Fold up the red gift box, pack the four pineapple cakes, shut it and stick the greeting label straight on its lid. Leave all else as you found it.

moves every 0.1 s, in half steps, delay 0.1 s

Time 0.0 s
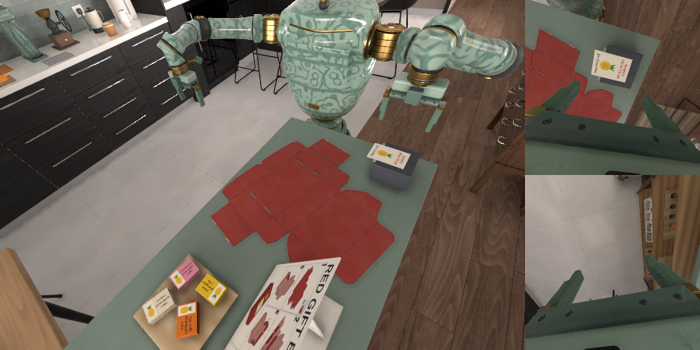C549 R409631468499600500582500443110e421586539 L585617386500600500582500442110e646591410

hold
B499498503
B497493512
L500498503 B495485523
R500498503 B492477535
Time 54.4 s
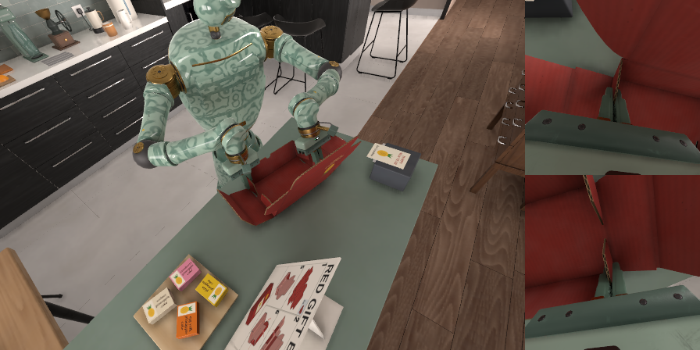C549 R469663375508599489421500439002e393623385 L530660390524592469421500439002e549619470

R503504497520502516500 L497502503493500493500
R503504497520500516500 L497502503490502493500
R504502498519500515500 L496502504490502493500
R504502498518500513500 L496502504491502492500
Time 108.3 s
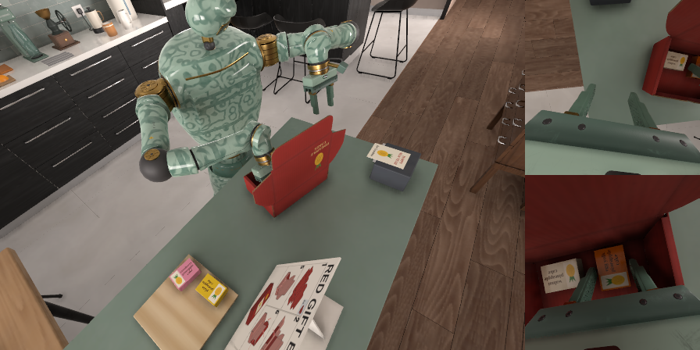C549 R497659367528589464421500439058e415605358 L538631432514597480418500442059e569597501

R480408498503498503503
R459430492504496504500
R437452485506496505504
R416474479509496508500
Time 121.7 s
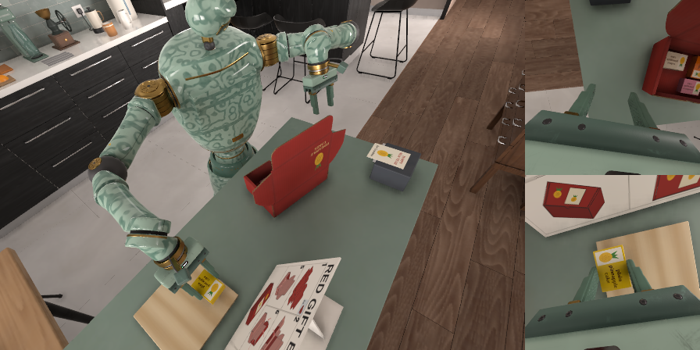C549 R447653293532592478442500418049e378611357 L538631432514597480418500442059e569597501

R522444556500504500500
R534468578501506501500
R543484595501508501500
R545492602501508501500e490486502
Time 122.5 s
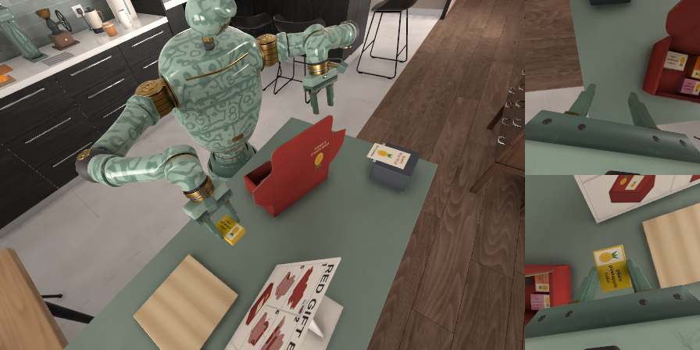C549 R463641329530592474434500425049e376604356 L538631432514597480418500442059e569597501

R549496606500508500500
R551496604501508501500
R555496600503508500500
R559498595501508499500
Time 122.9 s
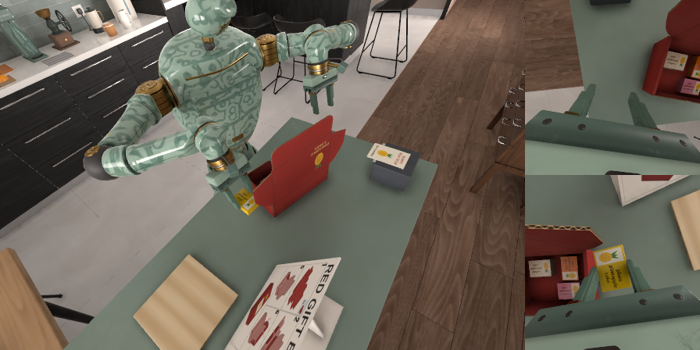C549 R474640350528592472430500429049e387600355 L538631432514597480418500442059e569597501

R564498592500508500500
R569498591500506500500
R571498588501506501500
R570498586500508500500
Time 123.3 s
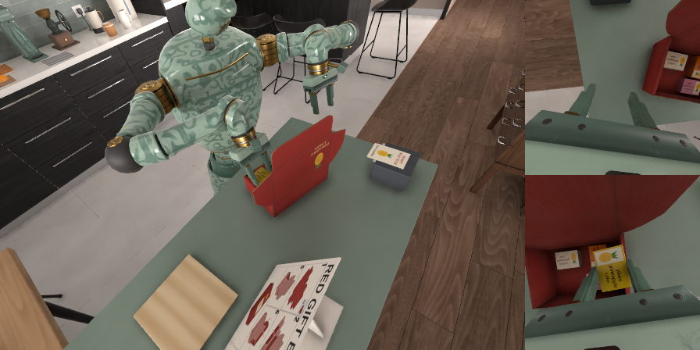C549 R486641367526592471427500432049e401596356 L538631432514597480418500442059e569597501

R570498586501508499500
R570498586501508499500
R567498581500506500500
R561498573500506500500
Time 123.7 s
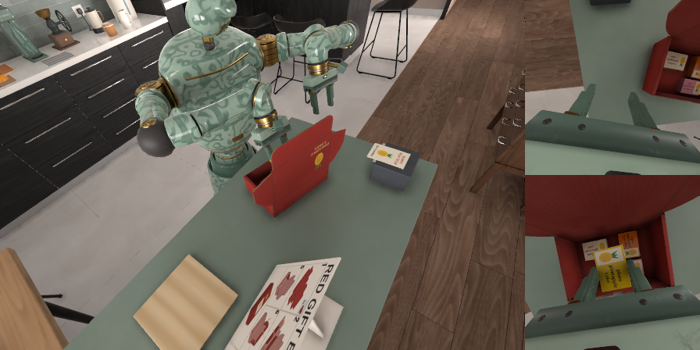C549 R501640385524592470422500437049e423590362 L538631432514597480418500442059e569597501

R540498551
R519498526500502497500
R506498508
hold
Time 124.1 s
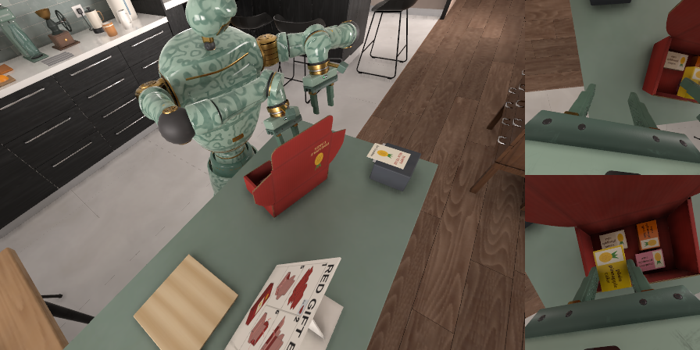C549 R508640394524592469421500439049e435588369 L537631432514597480418500442059e569597501

hold
hold
hold
R491534498
R486568495
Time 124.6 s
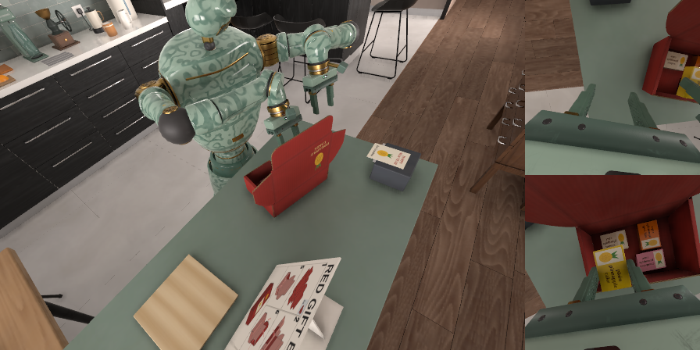C549 R508643393524592469421500439049e435589369 L538631432514597480418500442059e569597501

R488582495
R494574497
R499562501
R499550501
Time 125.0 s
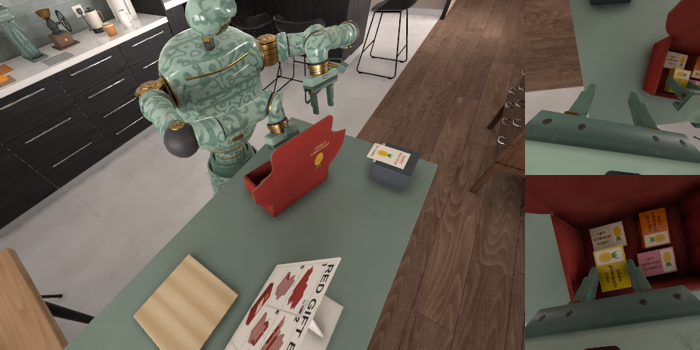C549 R507659393524592469421500439049e435600367 L538631432514597480418500442059e569597501

R499538501
R499530501500498500510
R499516501500498500509
R499506501500500500500
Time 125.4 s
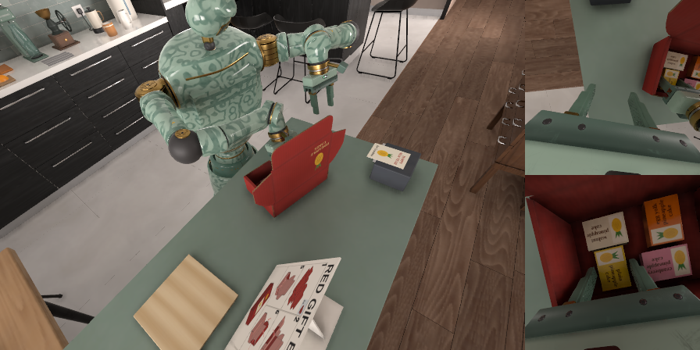C549 R507665393524592469421500438059e435604367 L538631432514597480418500442059e569597501

hold
hold
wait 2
R500452500 L485478484
R499406499 L473458467
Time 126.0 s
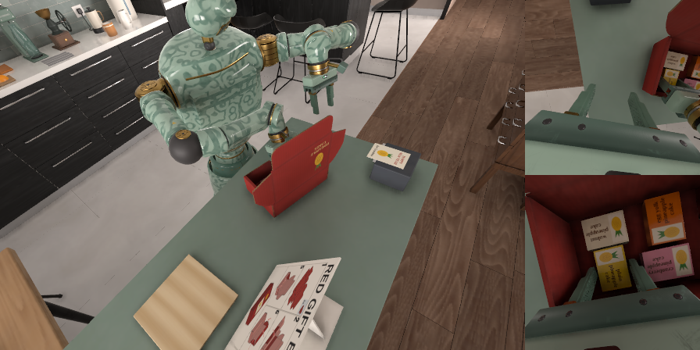C549 R507662393524592469421500438058e435602367 L537630431514597480418499442059e569596499

R490388496 L466446457
R478398491501500501500 L466448457
R461412483503502503500 L467448459
R441424473504502504500 L469452463
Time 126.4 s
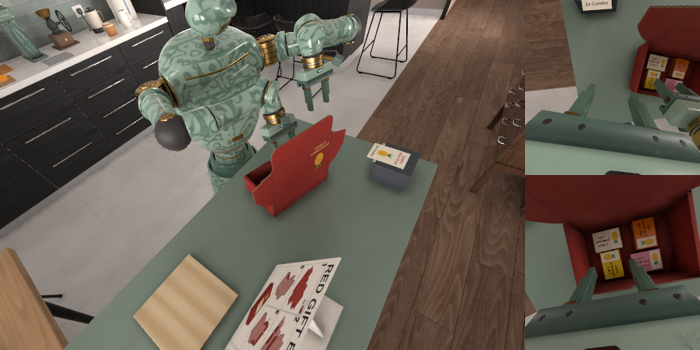C549 R504643391524592470421500438058e432591367 L531620423514597480418500442059e566589490

R422436463506502505500 L478468477
R411446458507502507500
R406450457507504507500 L500498500
R405452456507504507500
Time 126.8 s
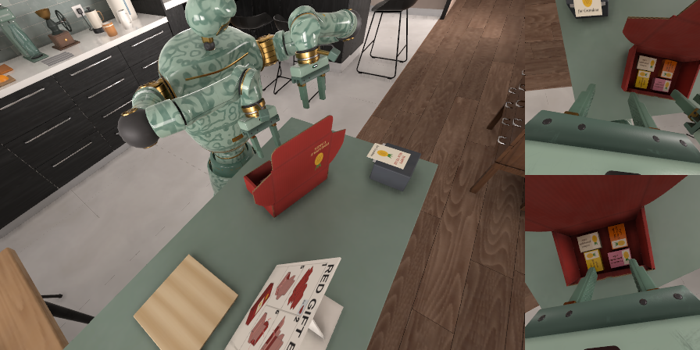C549 R485629382520594474420500440058e411580361 L528615419514597480418500442059e564583483

R403450454507504507500
R403450454507502507500
R405450456507502507500
R409456460506502505500
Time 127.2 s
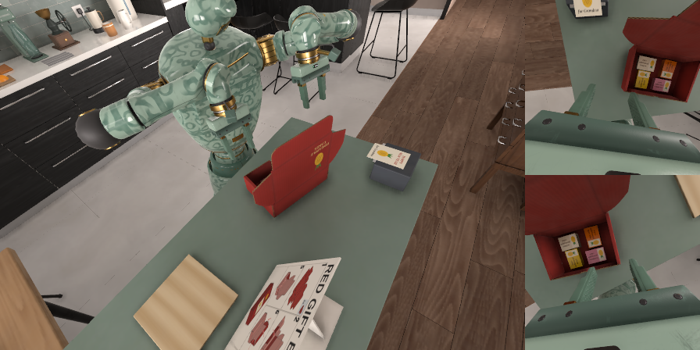C549 R465619373517596478419501441058e389577359 L528615419514597480418500442059e564583483

R442472474504502504500
R477488490
hold
hold
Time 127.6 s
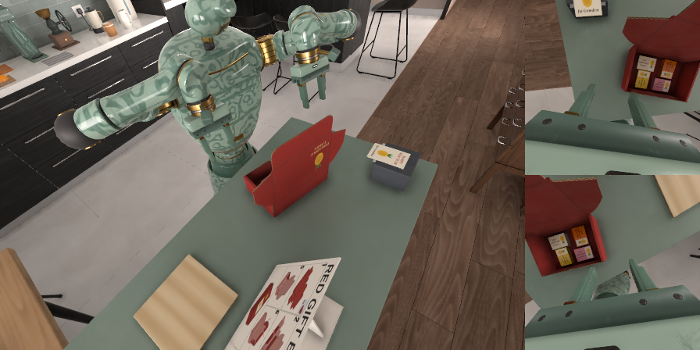C549 R458615370515597480419501442058e382577360 L528615419514597480418500442059e564583483

hold
B498495502
B493487506
B488478511
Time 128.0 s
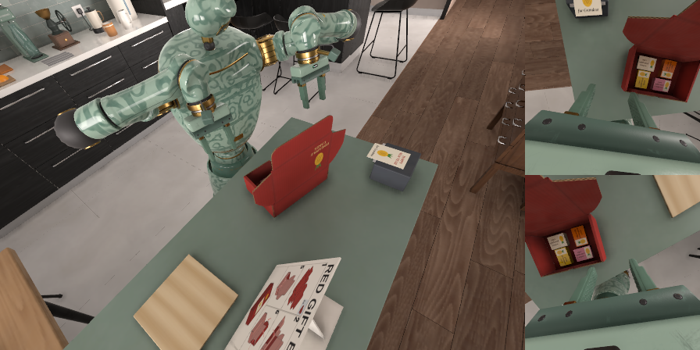C549 R457615369515597480419500441058e380577359 L526616419514597480419500442059e561583484

B484470514
B481463518
B479458520
B477454522
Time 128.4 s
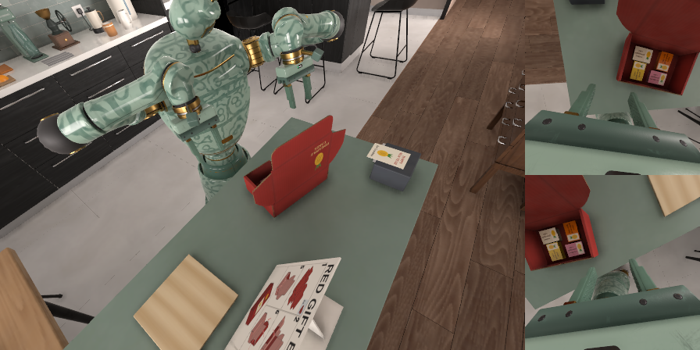C549 R446615369516597481422500437058e370577355 L513615422515597481422500438059e545583488

B476453522
B477454522
B479457520
B481463518
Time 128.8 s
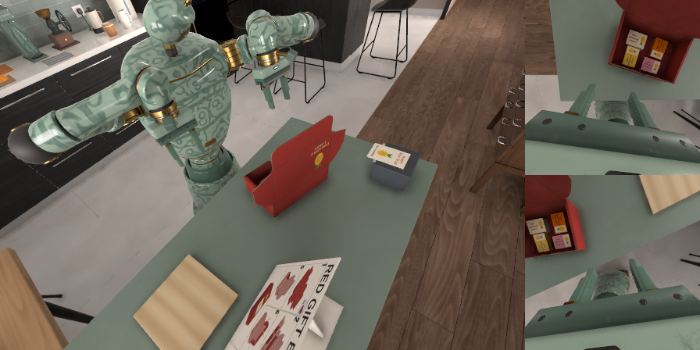C549 R432615366517597482426501433058e358577348 L496615424517597482426500433059e524583492

B484470514
B488478510
B493487506
hold
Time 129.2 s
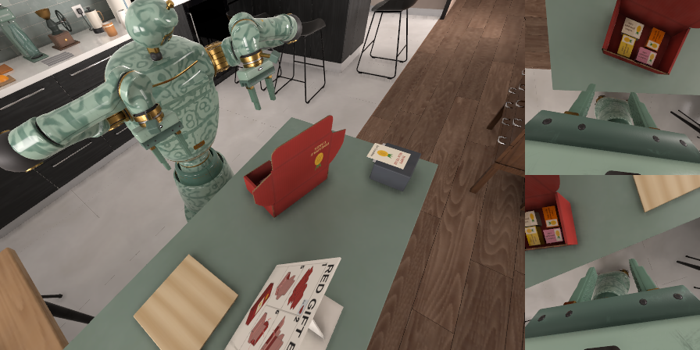C549 R425615365518597483428501430058e352577345 L487615424517597482428500431059e513583493

hold
hold
hold
hold
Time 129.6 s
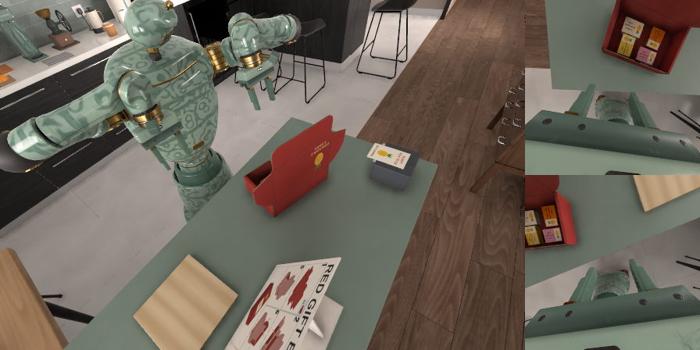C549 R425615365518597483428501430058e352577344 L487615424517597482428500431059e513583493

hold
hold
R500504500 L500504500
R500516500e505520494 L500516500e501506501
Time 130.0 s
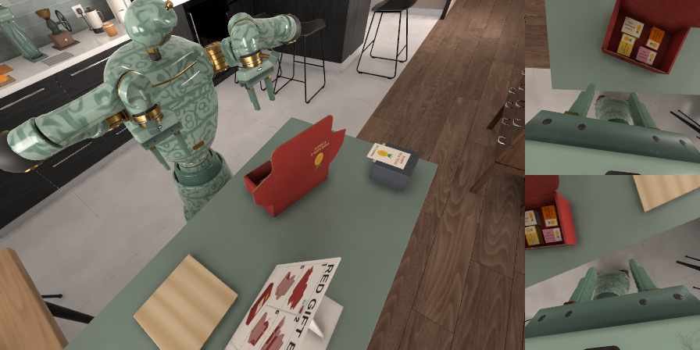C549 R426615365518597483428500430058e352577344 L487615424517597482428500431059e513583493

R501536499501500501500e508538488 L501534499501500501500e506514503
R503552497e509552484 L503550497e510530498
R501552499e509552484 L503552497e511536497
R499538501e507542487 L499540501e510530498
